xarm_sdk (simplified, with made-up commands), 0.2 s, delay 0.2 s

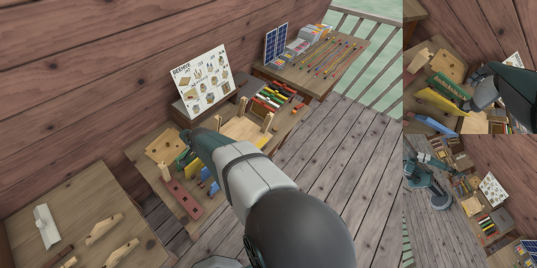R 68 639 249, 21 5 -98, -26 97 0, 50, tips 15 14 124, 22 79 126, 4 79 125. Base. Head 70 53. Camera -34 243 873, 21 57 -80, 94 -35 0
arm.set_servo_cartesian([68.1, 639.1, 249.4, -179.8, 12.5, -164.8])
arm.set_gripper_position(446)
arm.move_thumb(15.5, 13.8, 124.1)
arm.move_index(21.6, 79.4, 125.6)
arm.move_middle(3.9, 78.9, 125.2)
base.move(0.0, 0.0, 0.0)
head.move(69.7, 52.6)

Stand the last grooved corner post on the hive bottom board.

arm.set_servo_cartesian([67.9, 639.3, 249.3, -179.8, 12.4, -164.9])
arm.set_gripper_position(444)
arm.move_thumb(15.6, 13.8, 124.2)
arm.move_index(22.0, 79.6, 125.6)
base.move(-12.8, -0.3, 2.9)
